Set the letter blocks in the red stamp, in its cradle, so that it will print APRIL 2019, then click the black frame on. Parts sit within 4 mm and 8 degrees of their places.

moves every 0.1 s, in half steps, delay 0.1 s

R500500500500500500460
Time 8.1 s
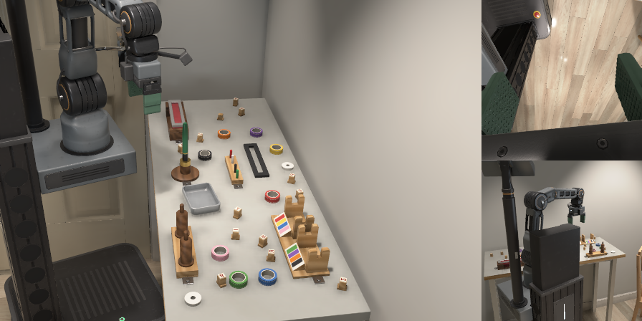C532 R450650547500600500547500412094e398601614

R505498513500498500460
R515494533500494500460
R528490564500486500460
R540490592500478500460
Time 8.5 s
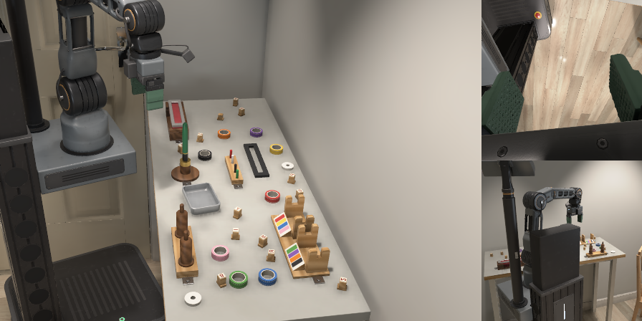C532 R452649552500600500550500413079e397601616

R547494613500472500464
R552496624500470500500
R554498627502466499500
R554498627502464499500
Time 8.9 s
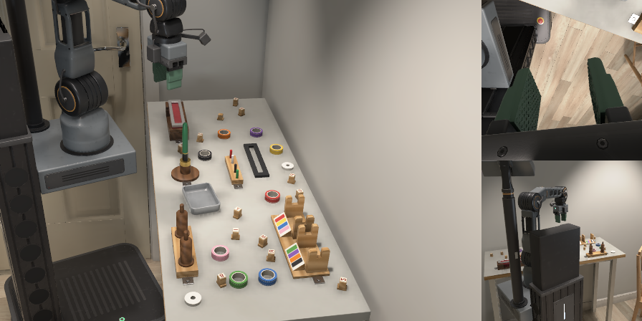C532 R462648576500600499567499425043e392600622

R553500626502462499500
R554500627502460499500
R555500629503460501500
R556500626503458501500
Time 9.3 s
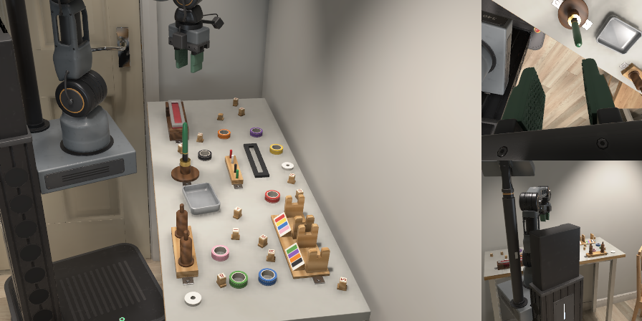C532 R473648602500600499585500447038e391600622

R556500626502458499500
R555502629502456499500
R555502629502456499500
R556502626502456499500
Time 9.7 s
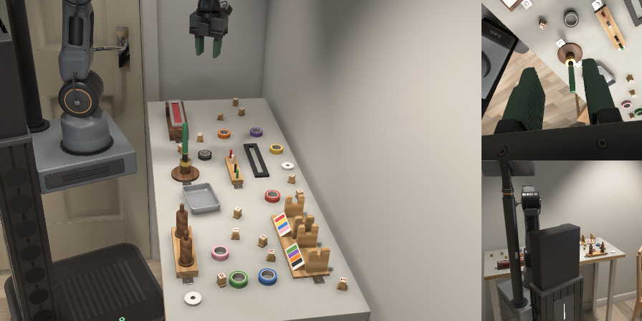C532 R485648629500600499597500475038e399601621

R556508626502456499500
R553520626502456499500
R553538621502456499500
R550554614502458499500
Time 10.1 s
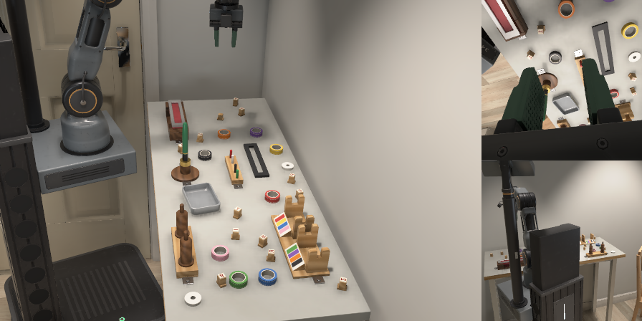C532 R497651658500600500599500511038e418605630

R547574604500458500500
R540594592500458500500
R534612575502460499500
R527622561502462499500
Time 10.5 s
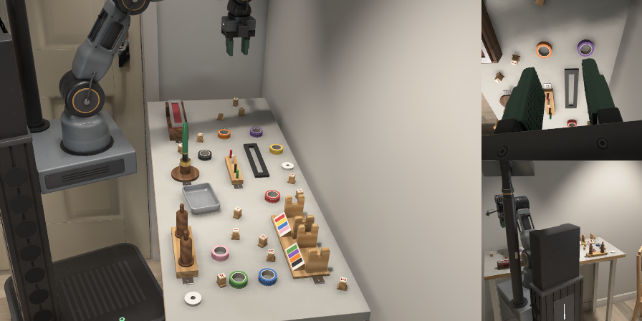C532 R506670677500600499592500539038e430613640

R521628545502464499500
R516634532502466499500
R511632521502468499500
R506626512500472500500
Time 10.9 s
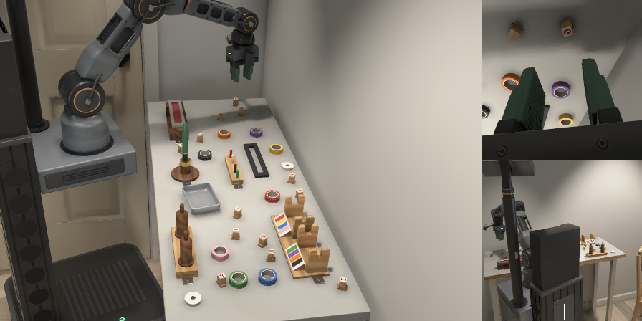C532 R509693684500600500581500558038e437618645

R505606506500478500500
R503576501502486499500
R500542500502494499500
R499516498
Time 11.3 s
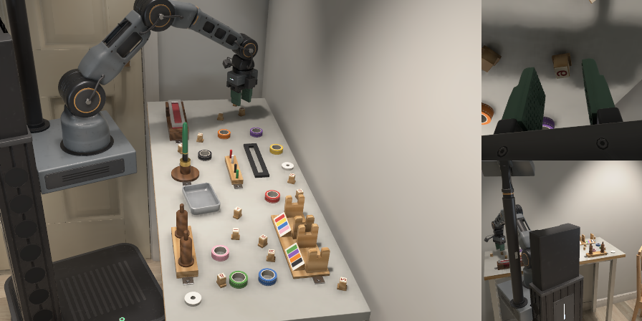C532 R510713685500600500572500569038e443625649

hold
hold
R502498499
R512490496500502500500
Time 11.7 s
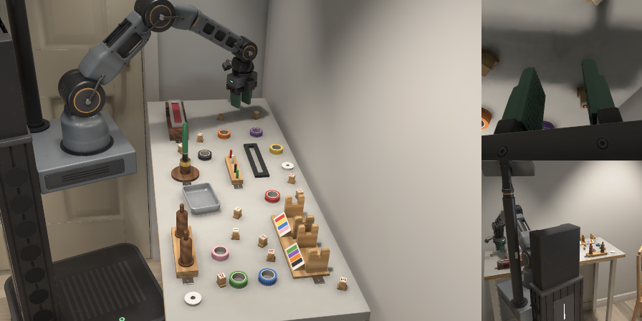C532 R510714685500600500572500569038e443626649

R526484489500506500500
R545488479500512500500
R557498475500514500500
R548510480500512500500
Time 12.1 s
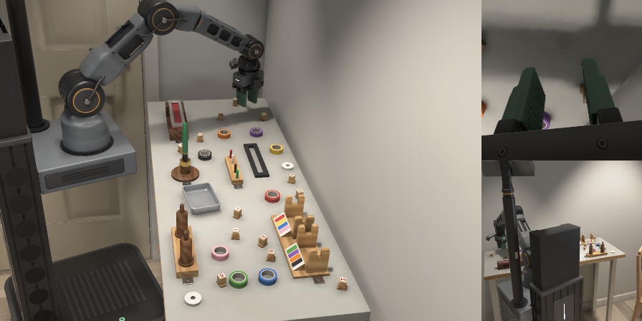C532 R516711682500600500576500565038e446628648

R530516489500508500500
R513512495
hold
hold
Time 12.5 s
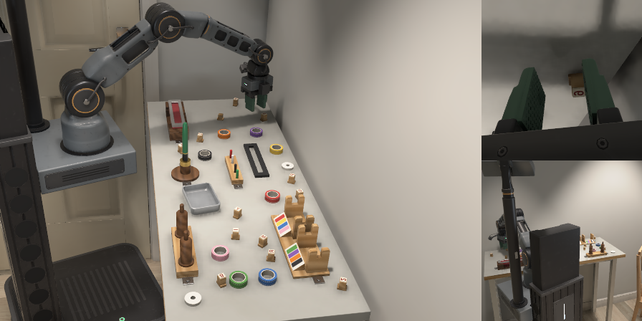C532 R522714680500600500579500561038e451633648

hold
R510488488500504500520
R518480477500510500500
R522492473500512500500
R519512477500510500500
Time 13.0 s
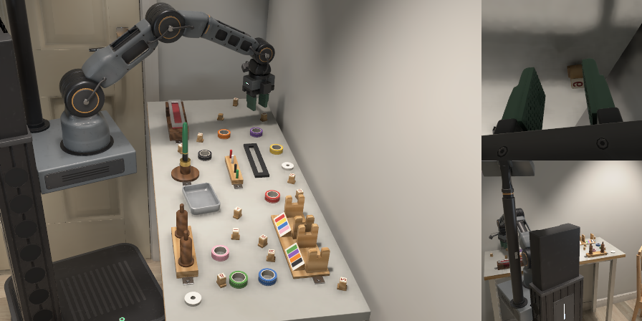C532 R524712678500600500581500559042e451633647

R512516485
hold
R500498500499500498500
hold
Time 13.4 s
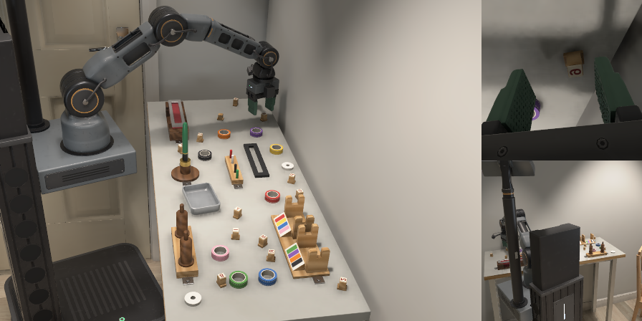C532 R527714674500600500584500555058e453634645

R500500500
hold
hold
R495516507500500500494
R491530514
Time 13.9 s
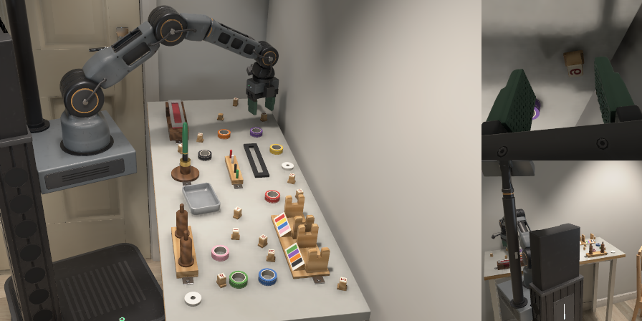C532 R527714675500600500584500555058e453634646

R493534513
R496528506
R498516501
hold
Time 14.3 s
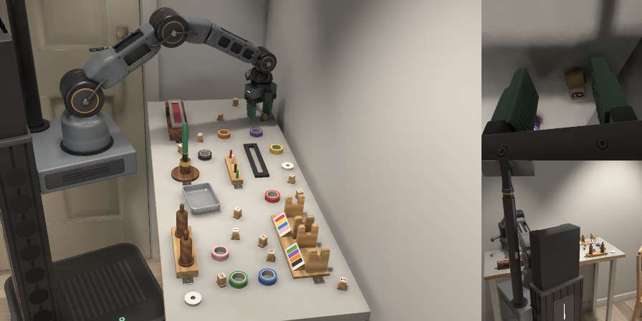C532 R525720677500600500584500555052e454636647

hold
R500500500500500500460
R500500500500500500460
R500500500500500500460
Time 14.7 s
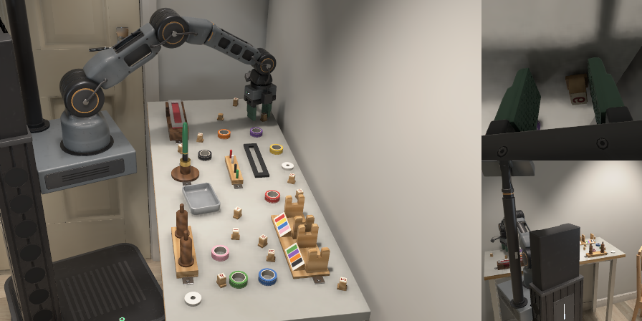C532 R525720677500600500584500555043e454636647

R500500500500500500465
hold
hold
hold
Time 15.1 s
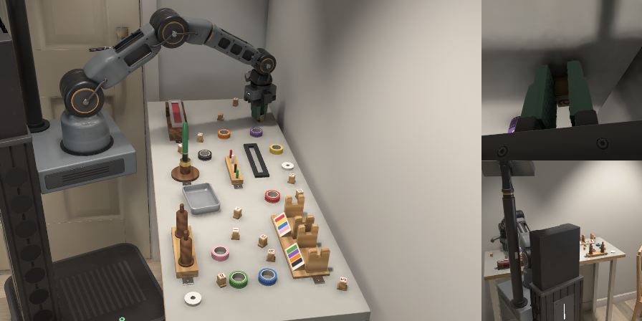C532 R525720677500600500584500555014e454636647

hold
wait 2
R500478500500502500500
R496456500500504500500
R476430501500508500500
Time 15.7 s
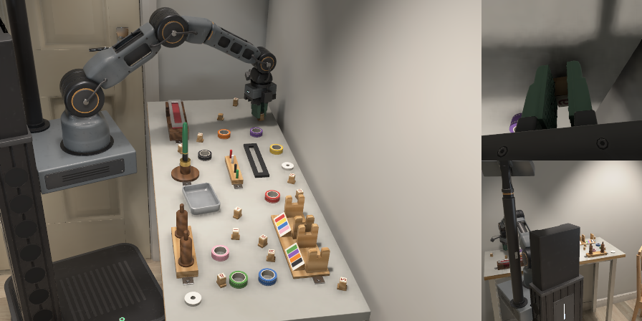C532 R525717677500600500584500554013e453636647

R450420503501510502500
R420424505501514502500
R395442506500518500500
R380462508498518501500
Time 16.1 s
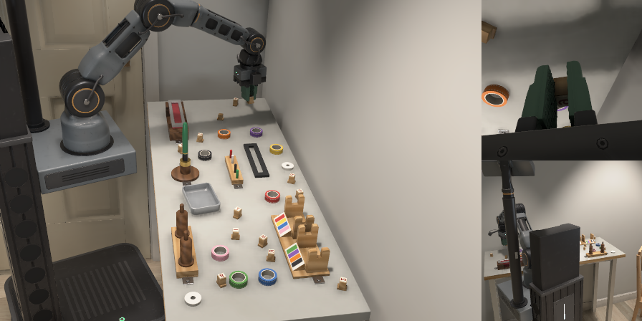C532 R513703677500600500588499547013e444624645

R376478508499520503500
R375492506501520502500
R373498507501520502500
R371500508499520503500
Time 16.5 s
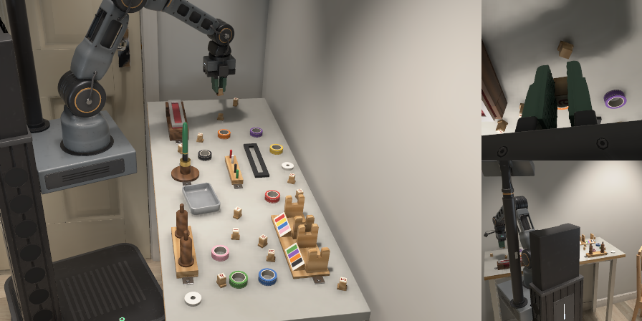C532 R487698679501600500594499534013e425610640

R374502508499518503500
R380504508500516500500
R393506506500512500500
R423512503501508502500
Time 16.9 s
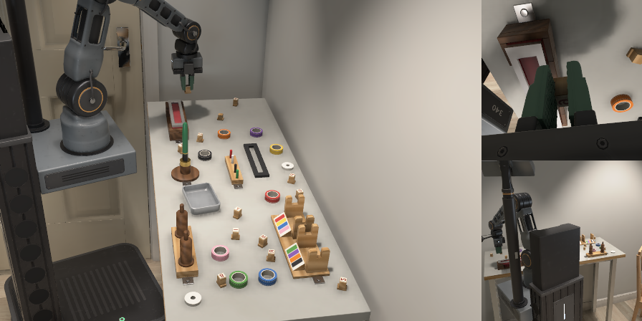C532 R461699681501600500598499521013e409603635

R454516503501506502500
R479512502
hold
hold
